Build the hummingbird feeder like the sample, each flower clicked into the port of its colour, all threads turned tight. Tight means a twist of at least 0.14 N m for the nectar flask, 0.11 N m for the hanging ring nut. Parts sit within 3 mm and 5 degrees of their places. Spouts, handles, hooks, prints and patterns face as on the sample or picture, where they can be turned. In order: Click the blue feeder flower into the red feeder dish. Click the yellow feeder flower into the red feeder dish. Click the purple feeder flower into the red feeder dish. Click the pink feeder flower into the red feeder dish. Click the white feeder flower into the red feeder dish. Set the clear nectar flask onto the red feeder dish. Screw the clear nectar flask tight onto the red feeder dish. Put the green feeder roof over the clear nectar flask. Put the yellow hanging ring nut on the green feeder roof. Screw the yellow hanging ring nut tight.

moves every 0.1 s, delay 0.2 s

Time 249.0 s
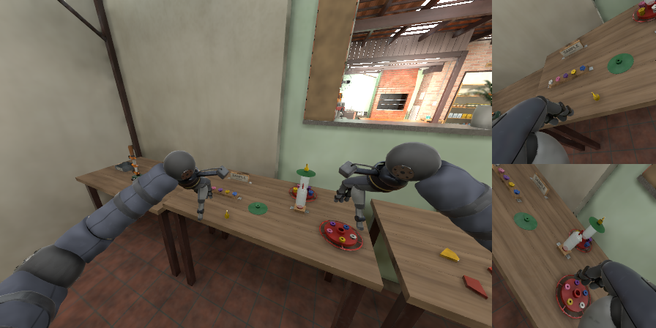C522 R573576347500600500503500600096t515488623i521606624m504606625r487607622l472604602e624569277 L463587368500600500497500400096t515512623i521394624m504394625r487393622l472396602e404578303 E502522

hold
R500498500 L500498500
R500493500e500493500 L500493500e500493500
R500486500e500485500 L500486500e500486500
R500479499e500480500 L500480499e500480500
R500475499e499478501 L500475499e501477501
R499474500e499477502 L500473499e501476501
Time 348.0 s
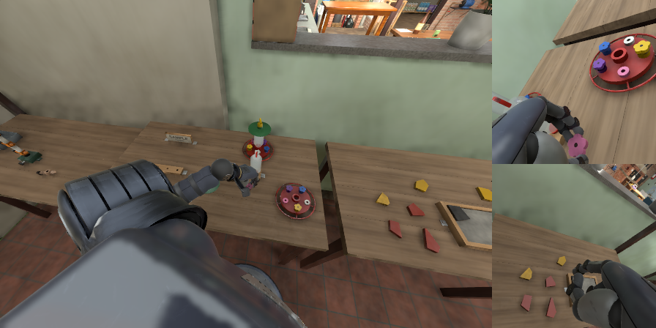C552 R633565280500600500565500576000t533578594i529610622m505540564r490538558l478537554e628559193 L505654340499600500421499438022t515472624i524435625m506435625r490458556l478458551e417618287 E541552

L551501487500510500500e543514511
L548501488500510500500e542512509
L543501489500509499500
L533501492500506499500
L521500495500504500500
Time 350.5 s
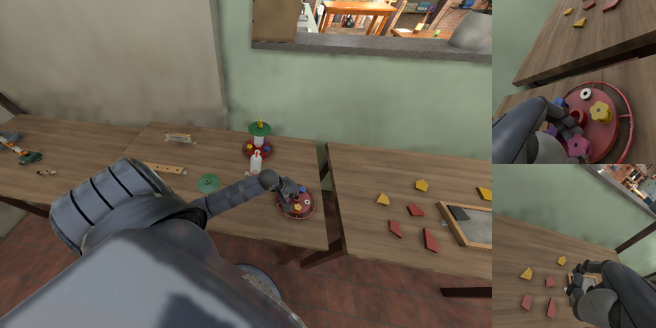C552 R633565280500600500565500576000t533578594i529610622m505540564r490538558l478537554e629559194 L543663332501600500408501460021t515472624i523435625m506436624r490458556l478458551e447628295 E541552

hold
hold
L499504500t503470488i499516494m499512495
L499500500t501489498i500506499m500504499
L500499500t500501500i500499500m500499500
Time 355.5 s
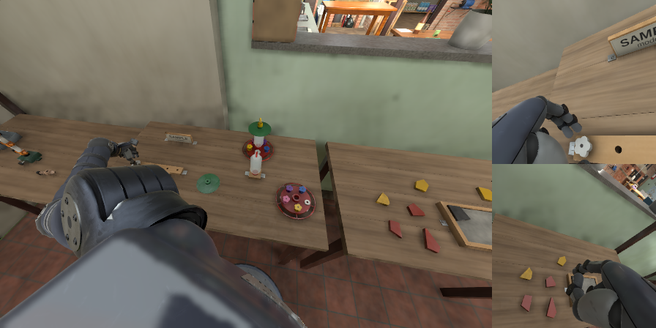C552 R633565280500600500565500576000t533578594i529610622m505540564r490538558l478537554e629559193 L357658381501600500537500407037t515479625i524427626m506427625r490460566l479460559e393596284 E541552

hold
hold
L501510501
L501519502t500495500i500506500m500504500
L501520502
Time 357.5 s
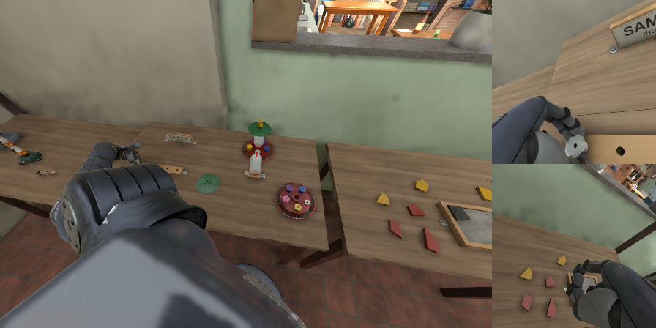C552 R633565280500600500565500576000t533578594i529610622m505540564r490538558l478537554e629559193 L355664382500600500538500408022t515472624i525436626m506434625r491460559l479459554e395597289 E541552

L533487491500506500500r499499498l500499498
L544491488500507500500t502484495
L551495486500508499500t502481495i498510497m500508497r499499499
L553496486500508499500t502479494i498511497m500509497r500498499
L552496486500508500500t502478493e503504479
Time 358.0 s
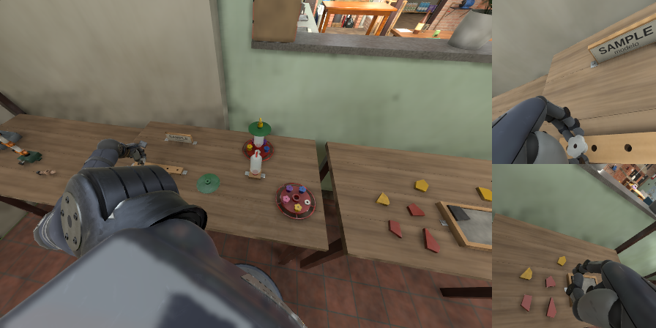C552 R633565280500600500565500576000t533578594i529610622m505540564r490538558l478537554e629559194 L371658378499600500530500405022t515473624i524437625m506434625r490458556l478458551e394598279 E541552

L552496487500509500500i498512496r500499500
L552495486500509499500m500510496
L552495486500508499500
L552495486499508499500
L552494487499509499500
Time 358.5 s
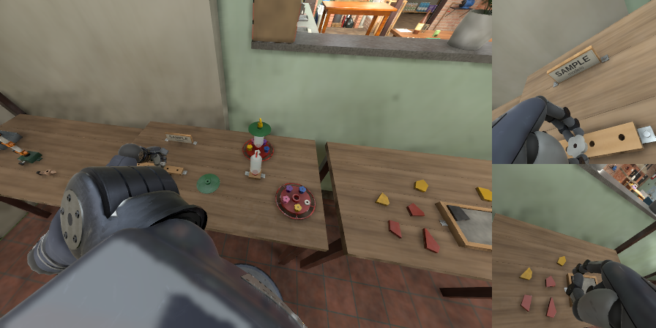C552 R633565280500600500565500576000t533578594i529610622m505540564r490538558l478537554e628559193 L402655370499600501514501401022t515472624i524437626m506434625r490457556l478458551e397602266 E541552

L552494487500509500500
L551494486500508500500
L551494486500508499500
L552494487499509499500
L552494487499509500500
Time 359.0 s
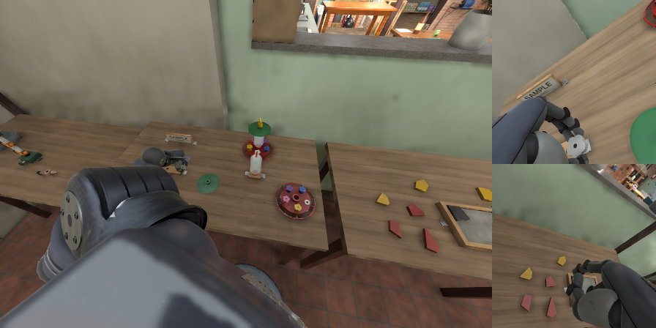C552 R633565280500600500565500576000t533578594i529610622m505540564r490538558l478537554e628559193 L430652363500600501498501400022t515472624i524437626m506434625r490457556l478458551e401607264 E541552

L552494487500508500500
L552495486500508499500e509510510
L552495486500509499500
L551495487500509500500
L551495487500508500500
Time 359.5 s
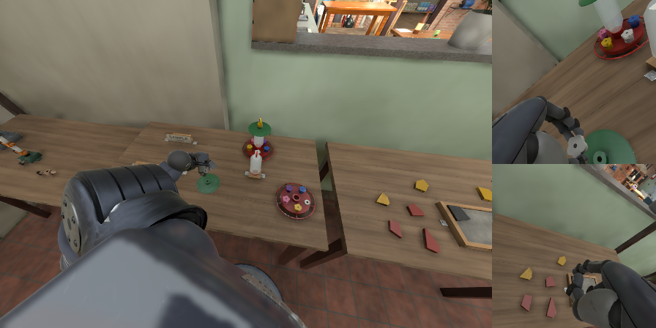C552 R633565280500600500565500576000t533578594i529610622m505540564r490538558l478537554e628559194 L459649356500600500482500402022t515472624i524437626m506434625r490457556l478458551e406612268 E541552

L552496486500508500500
L552497486499508499500
L552498486499509499500
L552498487500509500500
L552499487500508500500
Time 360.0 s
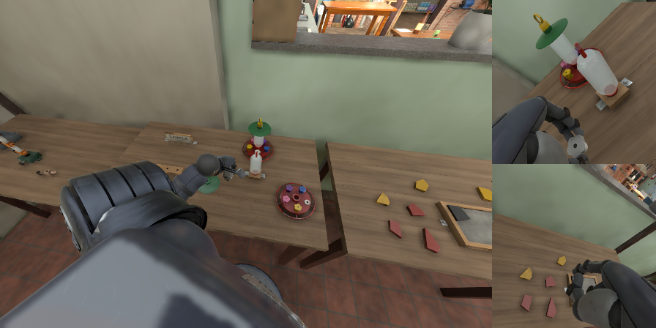C552 R633565280500600500565500576000t533578594i529610622m505540564r490538558l478537554e628559194 L487647349500600500467500406022t515472624i524437626m506434625r490457556l478458551e418620278 E541552

L552500486500508499500
L552500486500509499500
L552501486500509500500
L552503486500508500500
L552504486500508500500
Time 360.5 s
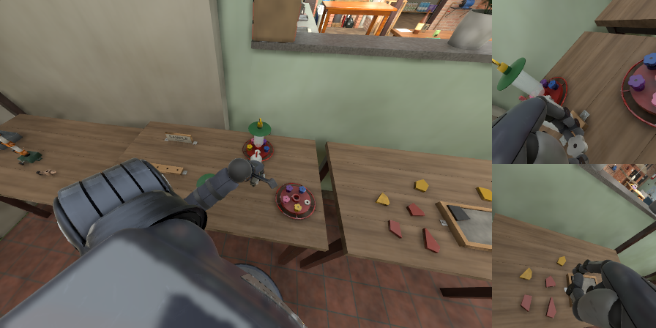C552 R633565280500600500565500576000t533578594i529610622m505540564r490538558l478537554e628559194 L515647342500600500453500412022t515472624i524437626m506434625r490457556l478458551e437628286 E541552

L551505487500508499500
L551506487500508499500e535502510
L552507486500509499500e531498520
L551508486500509500500e528494526
L548509487499508500500e528492525
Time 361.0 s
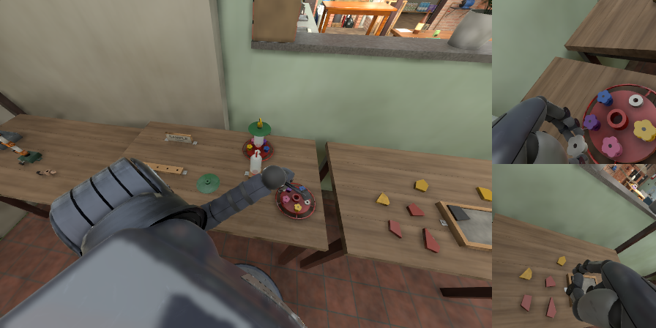C552 R633565280500600500565500576000t533578594i529610622m505540564r490538558l478537554e628559194 L543650335500600501439500420022t515472624i524437626m506434625r490457556l478458551e457630292 E541552

L545510488499507499500e527491524
L537509490500506499500e522491520
L526506493500504499500e515492517
L514504496e508494512
L505502499500501499500
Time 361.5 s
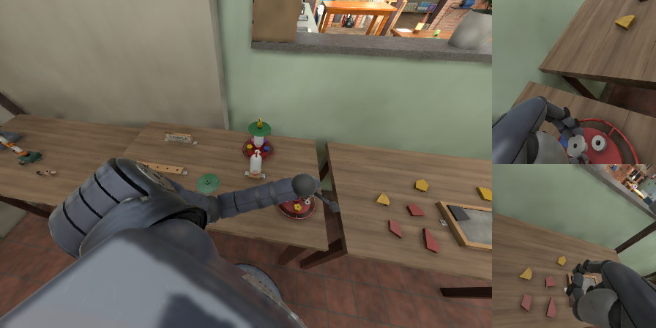C552 R633565280500600500565500576000t533578594i529610622m505540564r490538558l478537554e628559193 L564654330499600501431500428022t515472624i524437626m506434625r490457556l478458551e468626302 E541552

hold
hold
hold
L500507500
L501514500
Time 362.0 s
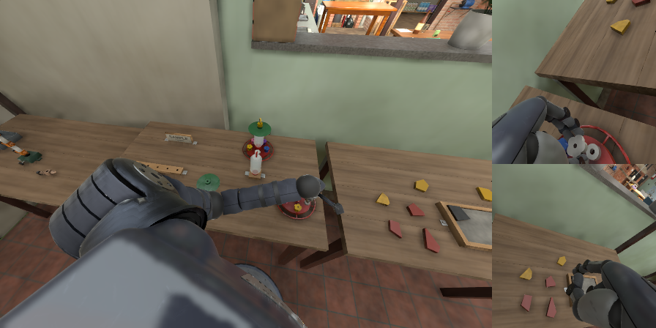C552 R633565280500600500565500576000t533578594i529610622m505540564r490538558l478537554e628559193 L567655330500600500430501429022t515472624i524437626m506434625r490457556l478458551e470625306 E541552

L501515499
L500512500
L500509500
L500507500
L500504500
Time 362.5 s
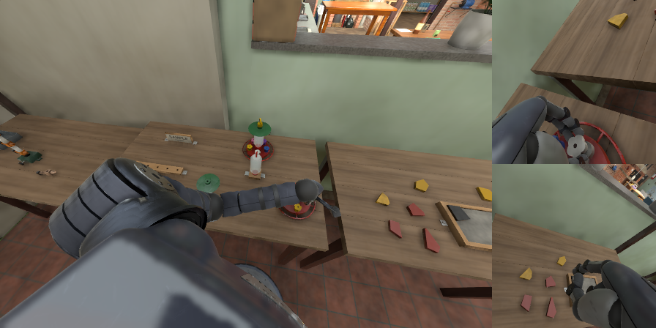C552 R633565280500600500565500576000t533578594i529610622m505540564r490538558l478537554e628559193 L567662330500600500430500429022t515472624i524437626m506434625r490457556l478458551e470625304 E541552

hold
hold
L500501500t503475491i498514495m500512495
L500503500t505464485i497520492m499517492
L500506500t505463484m499518492
L499510500t505462483i496521492m499518492
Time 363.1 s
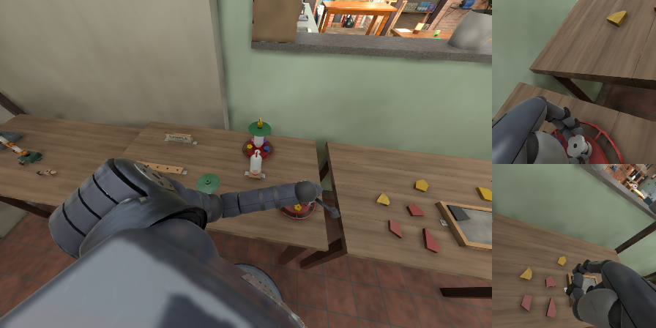C552 R633565280500600500565500576000t533578594i529610622m505540564r490538558l478537554e628559194 L567663330500600500430501429021t515472624i525437625m506435625r490457556l478458551e470626304 E541552

L499510500
L499509500499500501500
hold
hold
L499504500t504470489i497515495m500513495
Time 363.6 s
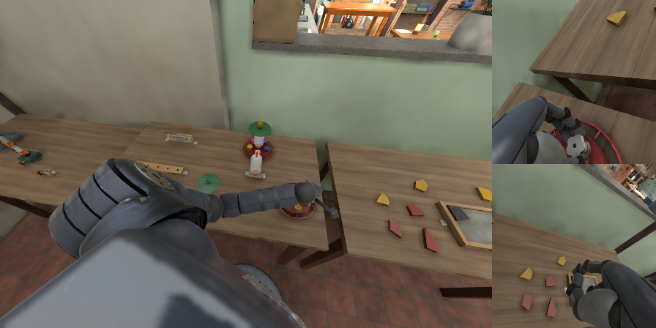C552 R633565280500600500565500576000t533578594i529610622m505540564r490538558l478537554e629559194 L568664330501600500430501429020t515472624i525438625m505435624r490457556l478458551e470626304 E541552

L499500500t501489498i499505499m500505499
L500499500t500501500i500499500m500499500
Lt500502500i500498500m500498500
Lt500502499i500497499m500497499
Lt500503499i500497499m500497499
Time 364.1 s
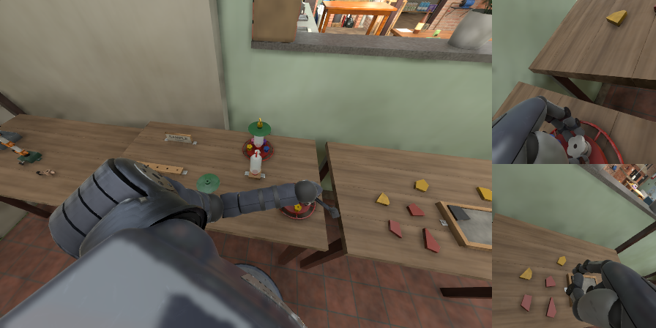C552 R633565280500600500565500576000t533578594i529610622m505540564r490538558l478537554e628559193 L567663329500600500430500429025t515474625i525435626m505433625r490457556l478458551e469626303 E541552

L500499500t500505500i499493500m500494500r500502504l500501504
L500497500t500504500m501496501r500501503l500501503
L500490500t500502500m501499501r500502506l501502506
L498482502t500504500i499495500m501497500r500500504l500501503
L491477508500497500500t501512500i500488500m500488500r500500504l500500503
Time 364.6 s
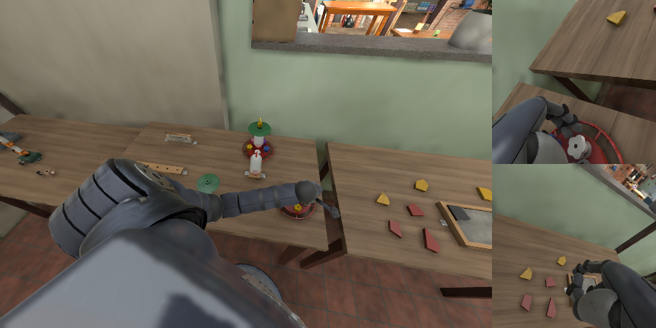C552 R633565280500600500565500576000t533578594i529610622m505540564r490538558l478537554e628559193 L567662329500600500430500429036t515479624i524428625m506427625r490458559l478459554e470626303 E541552

L482476515500493500500t501512500i500488500m500487500r500500502l500500502
L472477522500491500500r500500502l501501502e485496511
L466478528500489501500t500503500m500497500r500500502l501500501
L464478531500488500500l500500501
L465478531500489500500r500501501l500500501
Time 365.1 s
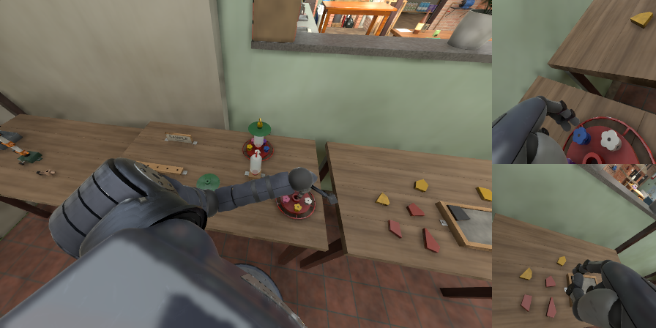C552 R633565280500600500565500576000t533578594i529610622m505540564r490538558l478537554e628559194 L558650337500600500438500422061t515491624i524415625m506415625r490459564l479461559e466625307 E541552

L465478530500489500500
L465478530500489501500
L464479530500488501500
L464479530500488500500e482491512
L462481529500489500500
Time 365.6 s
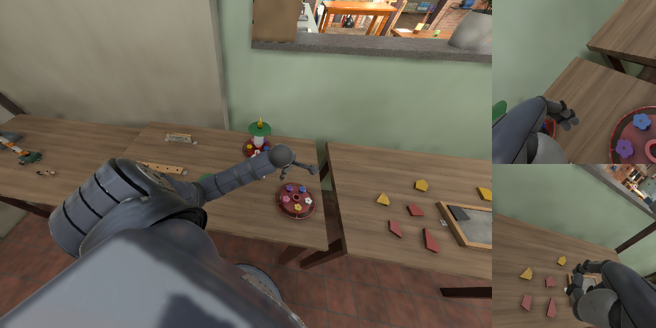C552 R633565280500600500565500576000t533578594i529610622m505540564r490538558l478537554e628559194 L538638353500600500456500410062t515492624i524415625m506415625r490460566l479461560e456622312 E541552

L461482529500489500500
L461484526500489501500
L464486522500490501500
L471491516500492500500
L480495511500495500500
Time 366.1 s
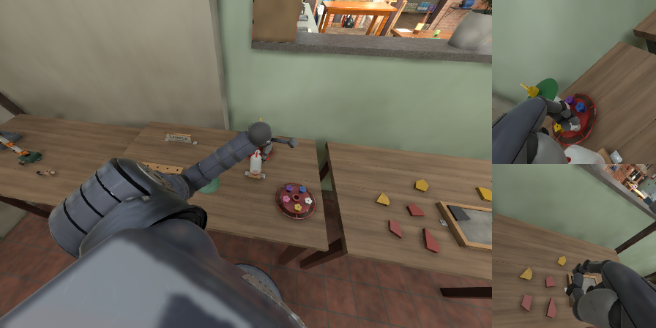C552 R633565280500600500565500576000t533578594i529610622m505540564r490538558l478537554e628559193 L518629368500600500475500403062t515492624i524415625m506415625r490460566l479461560e445617317 E541552

L490498505500497501500
L496499502
hold
hold
R493508502501497500500 L500509498
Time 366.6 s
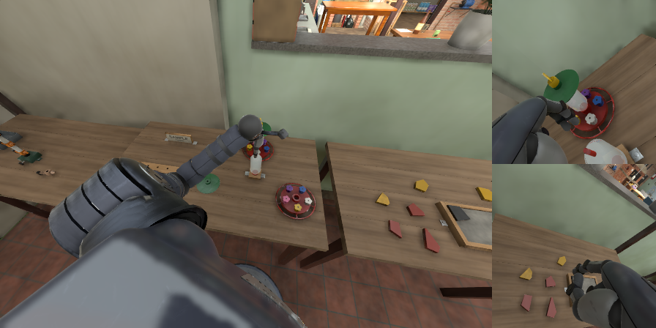C552 R633565280500600500565500576000t533578594i529610622m505540564r490538558l478537554e628559193 L510627372500600500482500402062t515492624i524415625m506415625r490460566l479461560e440616317 E541552

R486518505502494500500 L500520497
R479529508502491500500 L500530496
R474536510503488499500 L500534497t500495500i500504500m500504500
R471540511503486499500 L500529498t500494500i500505500m500505500
R470541512504486500500 L500521500i500505500m500505500
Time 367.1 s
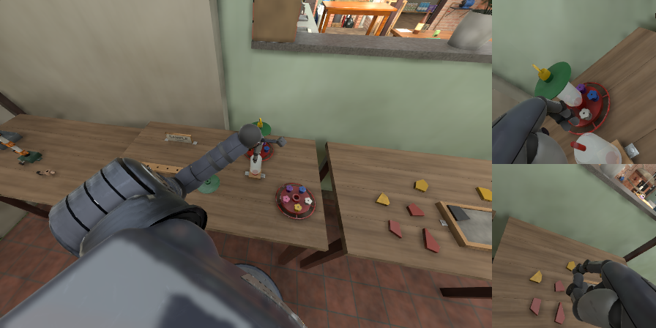C552 R626574283500600502556498583000t533578594i529610622m505540564r490538558l478537554e628562192 L510636371500600500482500402061t515491624i524415625m506415625r490460566l479461560e439617314 E541552

R470542512504486500500 L501511500t500496500i500505500m500505500
R469542512504486499500 Lt500496500i500505500m500505500
R469542512504486499500 Lt500496500i500505500m500505500
R470542511504486500500 Lt500498500i500501500m500501500
R470541511504486500500 Lt500490499i499504499m500503499r500500498l500500498
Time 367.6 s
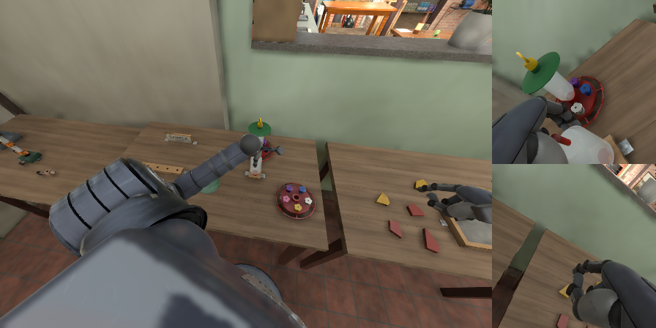C552 R608599290500600510530491595000t533578594i529610622m505540564r490538558l478537554e624576188 L510644370500600500482500402048t515486624i524423626m506423625r490460566l479461560e437619310 E541552

R470541512504486500500e492520503 L499498500t501483498i499507499m500506498r500500497l501500497
R470542512503486499500e493519504 L499492500t501482497i499508499m500507498r500500497
R470542512504487499500 L500485500t501482497i499510499m500509498r500500497l501499497e499496507
R470541512504487500500 L500478500r500500497
R471542512504486500500 L502474498r500500497l500500498
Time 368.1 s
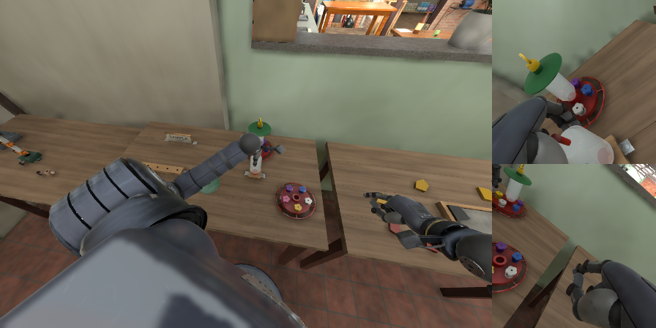C552 R592621296498599516505484599000t533578594i529610622m505540564r490538558l478537554e620587189 L510640370500600500482500402046t515484624i524423625m506423625r490460562l479461556e437619311 E541552

R473543513504486499500 L514475489r500500497l500500498
R476544514504486499500 L527481479
R478545515504486500500 L536487471r500499498l500499498
R480545515504487500500 L540490468
R483543515503488499500 L541492466
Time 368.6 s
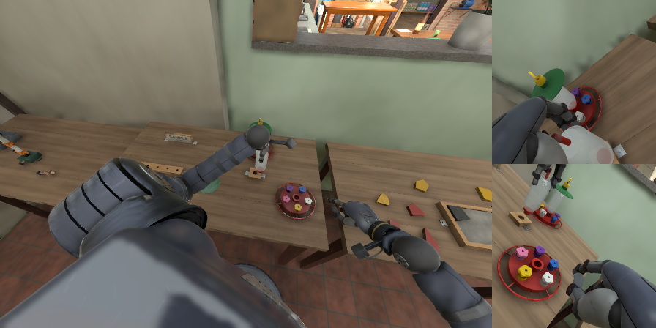C552 R579642303494598521481478596000t533578594i529610622m505540564r490538558l478537554e615596194 L518630364500600500483500402045t515484624i524423626m506423625r490460559l479460553e444618315 E541552

R487539515503490499500 L540493466r499499498l500499499
R491529512502494500500 L540496466e539502495
R494520508 L541499467
R497509504 L539504468r500498499l500500499
R499503501 L536508470500501499500
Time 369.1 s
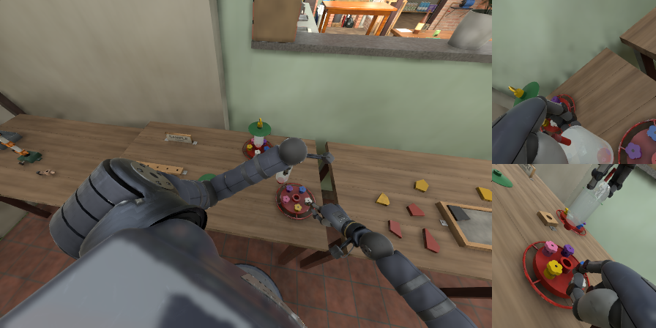C552 R571663311490597524465474590000t533578594i529610622m505540564r490538558l478537554e610602205 L542627345499600500483500402045t515484624i524423626m506423625r490458556l478458552e470621312 E541552

L527509477
L518508484
L509505493
L502502498
hold
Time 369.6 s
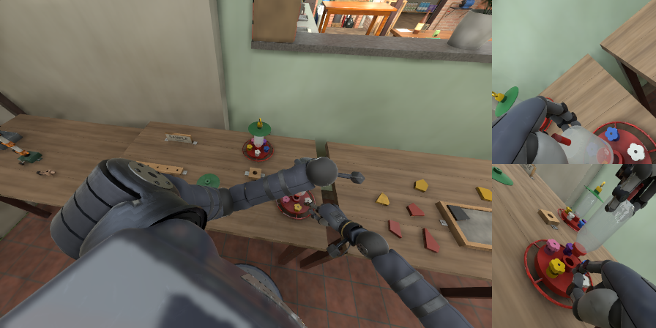C552 R570664311490597524465474590000t533578594i529610622m505540564r490538558l478537554e609603206 L555631334500600500482500402045t515484624i524423626m506423625r490457556l478459551e480622307 E541552

hold
hold
L500500500
R500503500 L500505500
R500510500 L501513500
R500514499 L501515500
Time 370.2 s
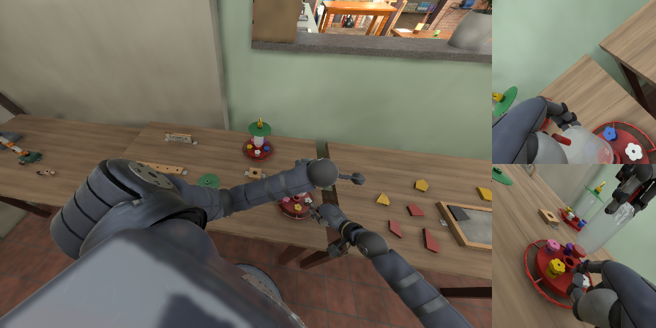C552 R570664311490597524465474590000t533578594i529610622m505540564r490538558l478537554e609603206 L555631334500600500482500402045t515484624i524423626m506423625r490457556l478459551e480622306 E541552

R499513500 L500511500
R500509500 L500507500
hold
R500501500
hold
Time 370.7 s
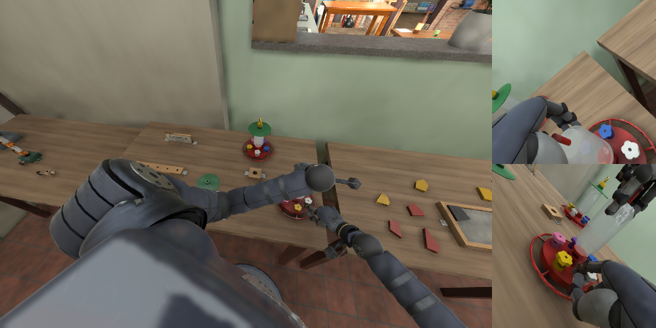C552 R570670311490597524465474590000t533578594i529610622m505540564r490538558l478537554e608604207 L556637334500600500482500402045t515484624i524423626m506423625r490457556l478459551e478624305 E541552

hold
R500505499 L499501500500510500500e490498509
R501509498 L499502500500522500500
R501511498 L499502500500536500500
R501510499 L499502500500546500500
R501511498i500499500 L499502500500550500500
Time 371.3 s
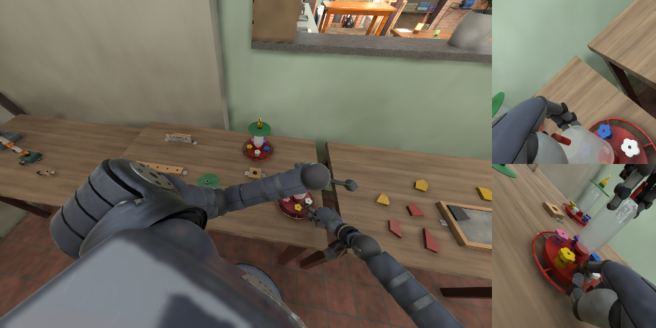C552 R570672311490596525465474590000t533578594i529611621m505540564r490538558l478537554e608605207 L555637334500600500461500408045t515484624i524423626m506423625r490457556l478459551e470622310 E541552

R501512498i500497501 L500502501500551500500
R501511498i499495502 L500502500499552500500
Ri499494502 L500501500499552500500
Ri499490504 L501501501499551500500
Ri499489505 L501501501499551499500
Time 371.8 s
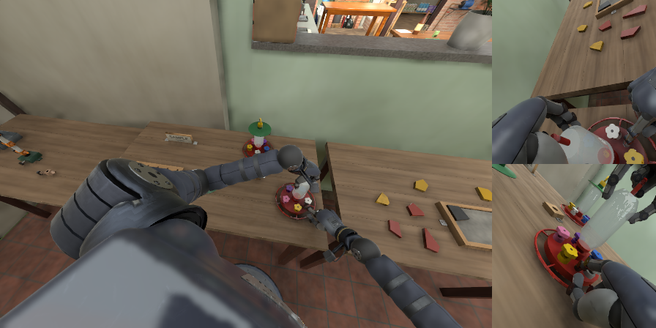C552 R571674311489596527466471589000t533578594i529617618m505540564r490538558l478537554e608605207 L555637335499600501403499476045t515484624i524423626m506423625r490457556l478459551e456612327 E541552

Ri499488505 L501501501499551499500t503482497
Ri499487505 L501501501499551500500
Ri499486505 L501501500499551500500
Ri499486505 L501501500499551500500
Ri499485506 L501501500500551500500
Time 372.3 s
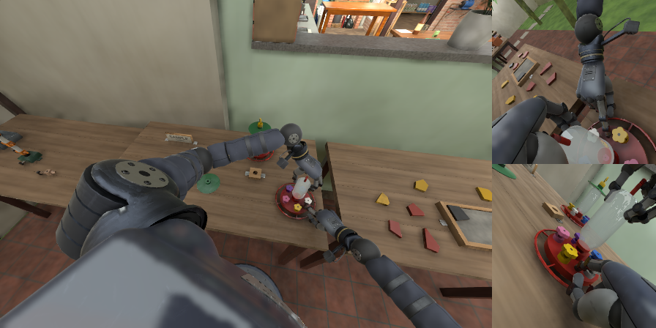C552 R571674311489596527466470589000t533578594i529616619m505540564r490538558l478537554e608605207 L555637335500600500424499565045t516484624i524423626m506424625r490457556l478459551e466601337 E541552

R502509498 L501501500500551500500
Ri499487505 L501500500500551500500t500482497
Ri498485505 L502500500500551500500e542471502
Ri498484506 L502500500500551500500e539460506
Ri498483506 L501501501500551500500t499486498i499507499m500505499e536456504
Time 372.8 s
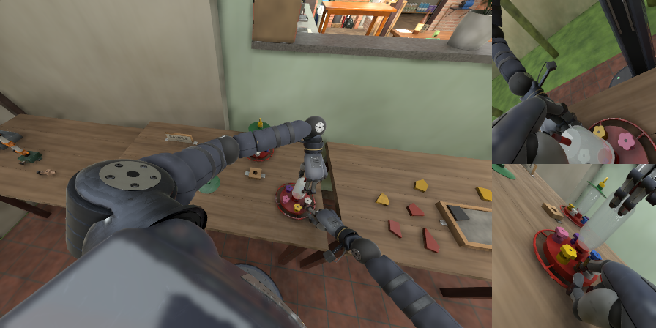C552 R571674311489595528466470589000t533578594i530615619m505540564r490538558l478537554e608604207 L555637335500600500499500600045t517484624i524424626m506424625r490457556l478459551e485593338 E541552

Ri498482506 L501501501500551500500t499495500i500502500m500502500e534457500
Ri497482505 L502500500500549500500t500501500i500499500m500499500e530462496
Ri497481505 L501500501500540500500t500502500i500498500m500498500e522475495
L501501501500529500500t500503500i500497500m500497500
Ri498481505 L500501501500516500500t500504500i500497500m500497500
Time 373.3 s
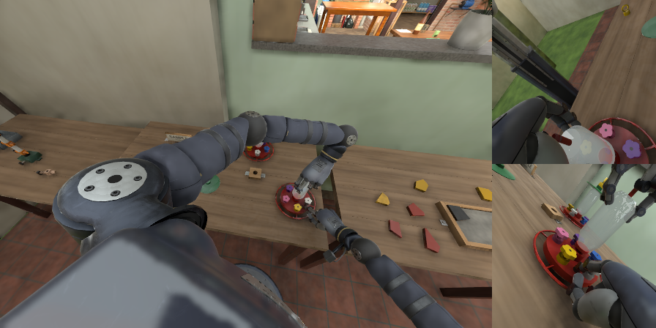C552 R571673311488595528466470589000t533578594i529613620m505540564r490538558l478537554e608604207 L556637335500600500579500561048t517485625i524422626m506423626r490457556l478459551e503572340 E541552

Ri498481506 Lt500502500i500497500m500497500
Ri498480506 Lt499501500r500501502l500501501
Lt498500500r500502506l501502505
Lr500502504l501501504
Ri498480505 Lr500502506l501501506
